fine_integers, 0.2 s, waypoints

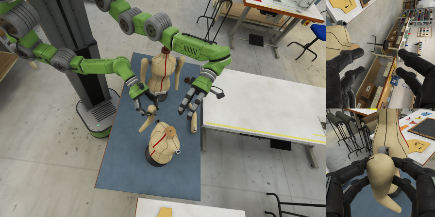R 638 81 363, 91 6 -42, 4 -100 -6, 27, tips 19 -21 145, 18 22 145, -18 25 145, -18 -25 146. L 776 116 531, 31 -85 -43, 9 -43 90, 55, tips 19 36 146, 18 -36 146, -18 -36 147, -18 36 146. Base. Camera 882 -179 1049, -29 40 -87, 62 77 15
63833,8070,36338,-25835,27,-16520,2728,1906,-2116,14482,1842,2212,14487,-1842,2484,14540,-1842,-2484,14559,77569,11602,53056,20094,2919,2629,5513,1879,3553,14649,1842,-3560,14641,-1842,-3579,14658,-1842,3614,14626,0,0,0

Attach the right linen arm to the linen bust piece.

65039,7856,36197,-25780,-7,-16445,1228,1866,684,13081,1842,-1953,12106,-1842,-2205,11745,-1842,2221,11759,77554,11573,53076,20089,2919,2631,5548,1877,3549,14652,1842,-3588,14645,-1842,-3631,14604,-1842,3686,14624,-7,0,1
